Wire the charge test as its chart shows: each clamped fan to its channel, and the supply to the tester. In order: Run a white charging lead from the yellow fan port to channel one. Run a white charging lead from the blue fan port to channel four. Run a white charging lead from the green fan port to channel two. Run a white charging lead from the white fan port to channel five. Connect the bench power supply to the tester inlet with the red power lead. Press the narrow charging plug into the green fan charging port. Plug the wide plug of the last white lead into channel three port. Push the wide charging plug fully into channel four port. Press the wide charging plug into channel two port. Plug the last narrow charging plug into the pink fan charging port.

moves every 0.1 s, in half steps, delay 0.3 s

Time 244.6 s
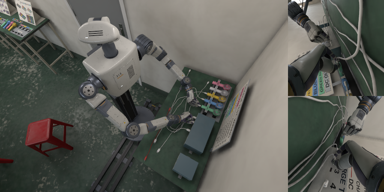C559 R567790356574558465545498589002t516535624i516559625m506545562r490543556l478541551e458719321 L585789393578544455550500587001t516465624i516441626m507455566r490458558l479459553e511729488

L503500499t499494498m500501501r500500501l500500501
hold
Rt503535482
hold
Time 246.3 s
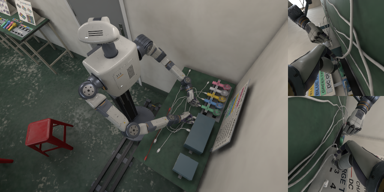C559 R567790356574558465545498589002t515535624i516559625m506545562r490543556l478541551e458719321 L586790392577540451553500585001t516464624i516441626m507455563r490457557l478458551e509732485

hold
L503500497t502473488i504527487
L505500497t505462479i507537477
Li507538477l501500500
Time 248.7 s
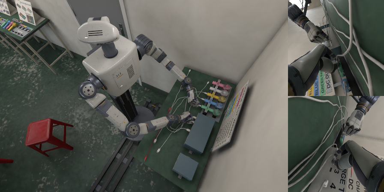C559 R567790357574558464545498589002t515535624i516559625m506545562r490543556l478541551e458719321 L587790392577540451553501585000t516462624i516442625m507455563r490457556l478458551e511732484

Rt505536482
hold
hold
L515498492
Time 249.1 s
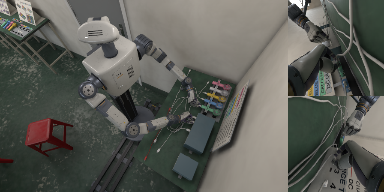C559 R567790357574558464545498589002t515535624i516559625m506545562r490543556l478541551e458719321 L587790392577540451553501584000t517463624i516442625m507455563r490457556l478458551e511732484

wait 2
L518498491t502463479
hold
L518498491
L510502495
L506500495
hold
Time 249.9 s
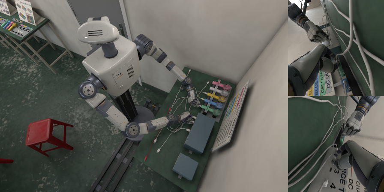C559 R567790357574558465545498589002t515535624i516559625m506545562r490543556l478541551e458719321 L589790391578540451553500585000t516462624i516442625m507455563r490457556l478458551e512732483

L506500494
hold
hold
hold
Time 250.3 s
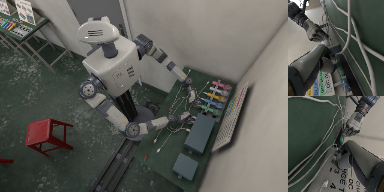C559 R567790357574558464545498589002t515535624i516559625m506545562r490543556l478541551e458719321 L589790391577540451553501585000t515462624i516442625m507455563r490457556l478458551e512732483

hold
L508498494
L510498495
hold
L511498497
hold
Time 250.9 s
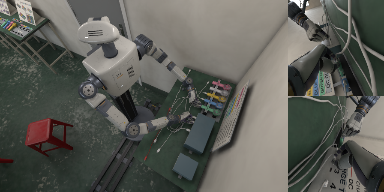C559 R567790357574558464545498589002t515535624i516559625m506545562r490543556l478541551e458719321 L589790391577540451553501585000t515462624i516442625m507455563r490457556l478458551e512732483

L511500497
L512502495
hold
L510502495
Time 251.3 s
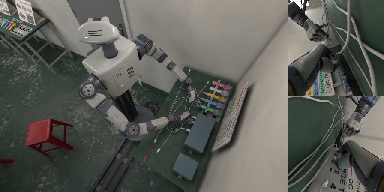C559 R567790357574558465545498589002t515535624i516559625m506545562r490543556l478541551e458719321 L589790391577540451554501584000t515462623i516441625m507455563r490457556l478458551e512732483

L511502493
L509502492
L509500492
hold
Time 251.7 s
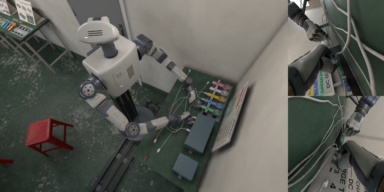C559 R567790357574558464545498589002t515535624i516559625m506545562r490543556l478541551e458719321 L589790391577540451554501584000t515462623i516442625m507455563r490457556l478458551e512732483

L510500495t505463480
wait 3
L508500496
L506500495
L503500497
L501500498
L501500498
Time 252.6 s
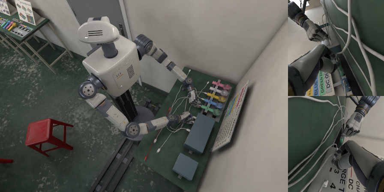C559 R567790357574558464545498589002t515535624i516559625m506545562r490543556l478541551e458719321 L589790391577540451553501585000t515462623i516442625m507455563r490457556l478458551e512732483

L498500499
hold
L498500499t505465482i508536479
Lt504472487i506530485m500499499r499499499l500499499
Lt503480492i504522490m500499498r499499498
Lt503482493i504519492r500499499
hold
Lt502479492i502522491m500500501l500501501
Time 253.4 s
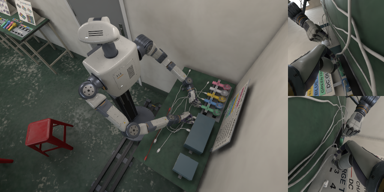C559 R567790357574558465545498589002t515535624i516559625m506545562r490543556l478541551e458719321 L589790391578540451553500585000t515463624i516442625m507455563r490457556l478458550e512732483

Lt502475490i501525488
Lt503471487i504529486r500501500
Lt503478491i504521491
Lt502481493i503519493
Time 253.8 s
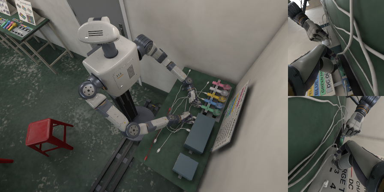C559 R567790357574558465545498589002t515535624i516559625m506545562r490543556l478541551e458719321 L589789391578539451553501585001t516464624i518442626m507454561r490456555l478458550e512732483

L497500501
L496500501
L496500501
L495500503t503477491i504523490
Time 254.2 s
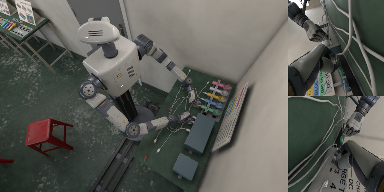C559 R567790357574558465545498589002t515535624i516559625m506545562r490543556l478541551e458719321 L588790391578540451553500585001t515464624i516442626m507454562r490457555l478458551e512732484

Lt504472488i506526487
Lt504469485i506530484
Lt505465482i506533481
Lt506462479i508536478
Lt506461478i508537477
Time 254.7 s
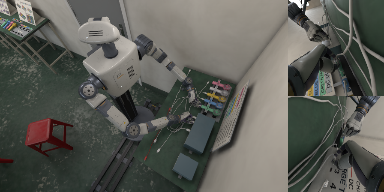C559 R567790356574558465545498589002t515535624i516559625m506545562r490543556l478541551e458719321 L588790391578540451553500585001t515464624i516442626m507454562r490457555l478458551e511732484

hold
hold
Rt502519493i503480492 L497500501t503479492i504521491
Rt500499500i500499500 L500502500t500501500i500501500
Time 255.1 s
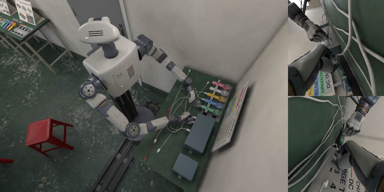C559 R567790356574558465545498589002t515535624i516559625m506545562r490543556l478541551e458719321 L588790391578540451553500585000t515463624i516443625m507454562r490457555l478458551e511732484

Rt500498500i500502500 L500500500t500502500i500498500
Rt500496500i500504500 Lt500504500i500496500
Rt500494500i500506500m500500502r500499502l500499501 Lt500506499i499494499m500500502r500501502l500500501
R500498500i500506500m500499507r500498506l501498505 L500498500m500502506r500502506l501503503
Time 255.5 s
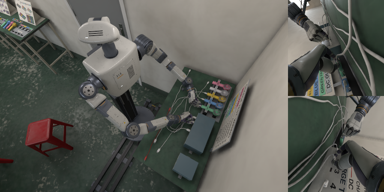C559 R567790357574558465545498589004t515533624i515560626m506545562r490543556l478541551e458719321 L588790391577540451553500585002t514465624i516441626m507454562r490457555l478458551e511732484

R497486503t500497500i500502500m500499505r500499504 L497490501t501503500i500497500m499501504r500501504l501501504
R492472506m500499507r500499503 L494480505m499501506r500503504l501502504
R479456514t500501500m500500505r500499505l500500502 L489468507i500501500m499499504r500501505l501500505
R464450520m500500505 L480460510t500499500m500499504
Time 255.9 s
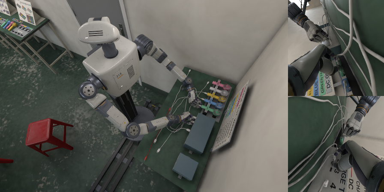C559 R567789356574558465545498589013t515527624i516567625m507544567r490541559l478540554e458719321 L588789391578540451553500585010t514471624i515435625m507456566r490459559l478460553e511732484

R441454521500508500500r500500504l500500502 L464456520m500500502r500499503
R426460517501516498500i499500500m500500502 L452456531500498500500m500500502r500500502l500500502
R426474502497526495500l500500502e465504470 L461466544500488500500
R436486482495534494500 L480474550499478502500m500500502
